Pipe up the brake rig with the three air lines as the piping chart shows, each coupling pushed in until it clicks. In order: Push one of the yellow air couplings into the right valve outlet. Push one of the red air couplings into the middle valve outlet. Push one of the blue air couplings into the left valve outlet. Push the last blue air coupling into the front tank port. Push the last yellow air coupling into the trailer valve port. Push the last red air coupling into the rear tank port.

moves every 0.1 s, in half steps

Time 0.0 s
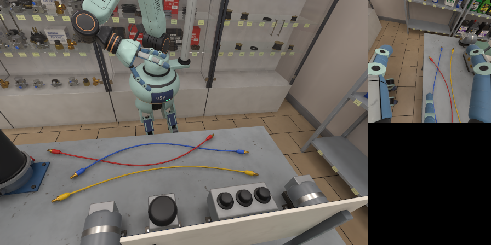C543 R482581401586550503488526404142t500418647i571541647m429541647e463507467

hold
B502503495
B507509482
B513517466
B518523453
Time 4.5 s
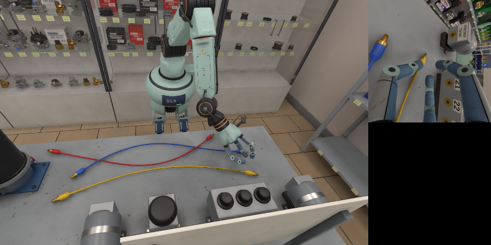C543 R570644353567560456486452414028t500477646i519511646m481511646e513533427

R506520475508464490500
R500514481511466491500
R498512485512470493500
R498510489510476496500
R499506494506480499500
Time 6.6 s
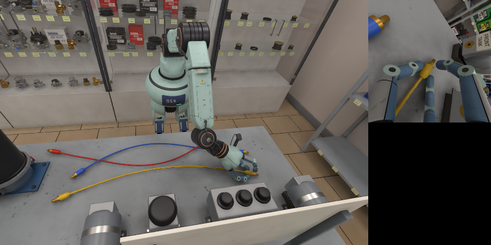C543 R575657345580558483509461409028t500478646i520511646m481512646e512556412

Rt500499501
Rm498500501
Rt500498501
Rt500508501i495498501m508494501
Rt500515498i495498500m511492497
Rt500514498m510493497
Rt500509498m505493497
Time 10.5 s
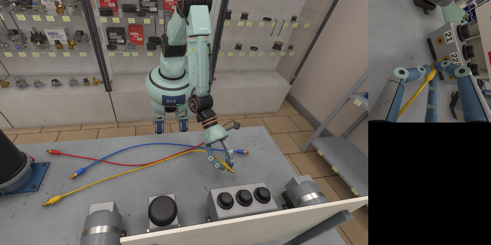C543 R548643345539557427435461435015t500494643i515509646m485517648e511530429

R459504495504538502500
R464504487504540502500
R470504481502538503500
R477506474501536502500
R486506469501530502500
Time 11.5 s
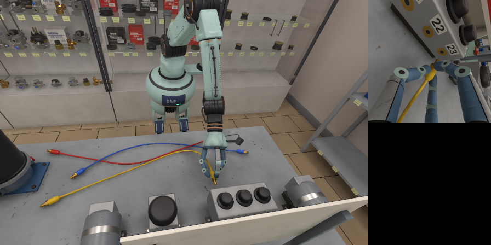C543 R537645336502560420413461469015t500494644i515509646m485517648e518534428

hold
R500502488502500499500
R501504476503500501500
R501504471503500501500
R501502476
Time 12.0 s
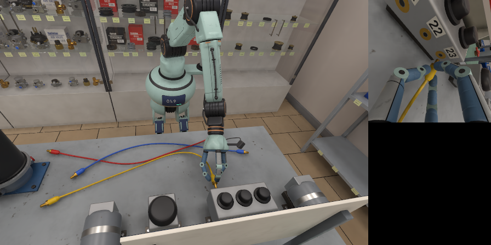C543 R538646331502562421413462468015t500494644i515509646m485517648e518536427

R501500478
R503498482500498500500
R503498482
R503498482
R504500483
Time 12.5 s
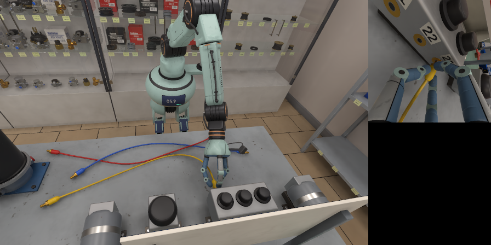C543 R538646326502562422413462468015t500494643i515509646m485517648e518538425

R505500481
R504500483
hold
hold
hold
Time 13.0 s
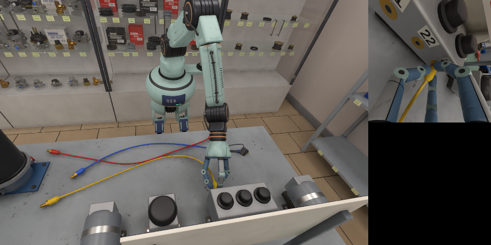C543 R539646325502562422413462468015t500494643i515509646m484517648e518539424

R501498494500500500500t500506497m510490495
R497498499497500499500t500499500m501500500
R493502507486492499500t500498500i502501500m498501500
R488508515476484499500t500496500i504502500m497502500
R486512523470482497500t500490501i505503500m495500499
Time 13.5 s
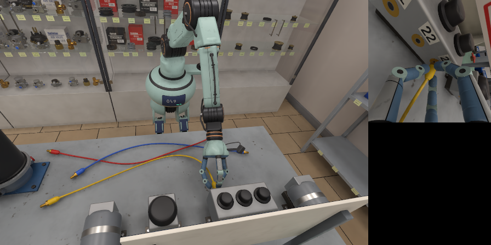C543 R538646326505557418415460467018t500491644i515509646m483518648e517539423

R486510527471482495500t500488501i503501500m497497499
R493506519482488497500t500487502m499494499
Rt500494501
Rt500498501m501496499
hold
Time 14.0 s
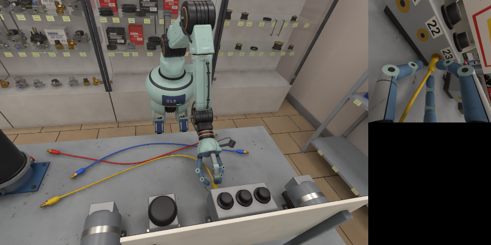C543 R535647330514543411417456466029t500477646i519511646m480512647e515542421

Rt500503501i496498501m505496500
Rt500504500i496498500m504497500
Rt500504500i496498500m504497500
Rt500505500i495497500m505497500
Rt500504500i495497500
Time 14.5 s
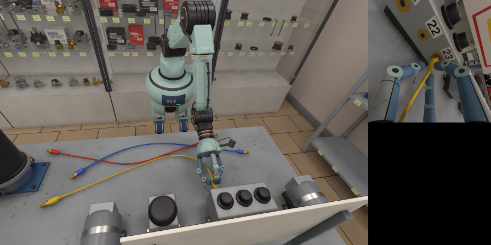C543 R535647330514543411417456466018t500483647i515509647m486508647e515542421

Rt500505500i499500500m505497500
Rt500505500m505497500
Rt500505500m505497500
R501502497t500505500m501499499
Rt500505500m500500499
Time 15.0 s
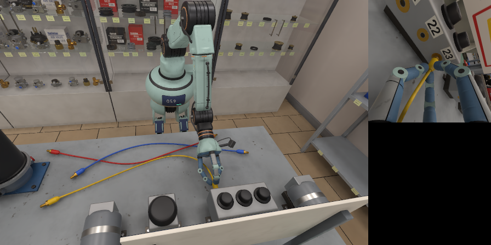C543 R535647330514543411417456466011t500490647i516509647m490506647e515542421

Rt500501500i497499499m503498499
Rt500511494i483490491m518489490
Rt500521485i471483479m530482477
Rt500528479i463479469m537478466
Ri464480469
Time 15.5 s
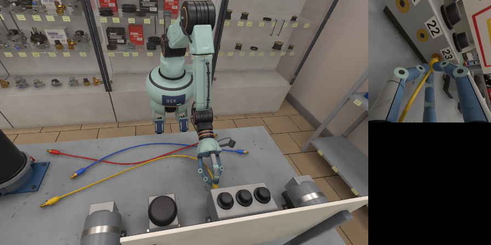C543 R535647329514542411417456466007t500491646i513507646m491505647e515542421

hold
R501502497
R500504493
R503504489
R503504482
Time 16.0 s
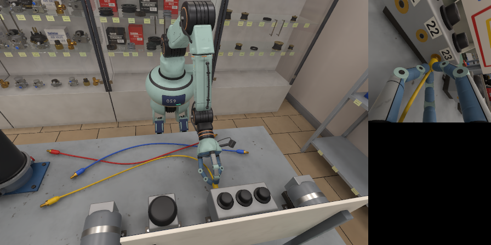C543 R536647329514542410417456466007t500491646i513507646m491505647e515542421

R504504476
R504504472
R504504469
R503504475
hold
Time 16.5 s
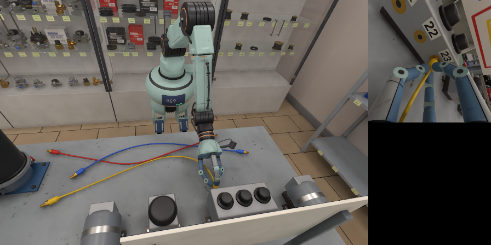C543 R536646328514542410417456466007t500491646i513507646m490504647e515543420

hold
R504504491t500524483i469482474m533482471
R502504503t500510492i482490488m518491486
R501504509t500493499i500500498m498502497
R498502513502498499500t500487501i507505501m490507500
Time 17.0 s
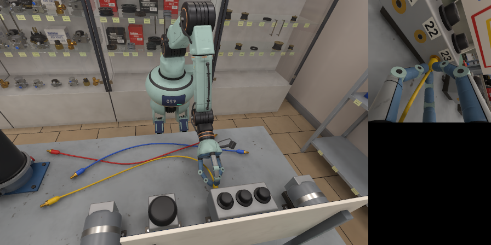C543 R536647328515542410417456466009t500488644i513507645m490505645e515542421

R498492520503492501500t500485502i508506501m488508501
R498474523503486501500t500490502i508505502m489507502
R495460526504478502500t500497501i503502501m496503501
R493454535505470504500
R495458538505464504500m501499500
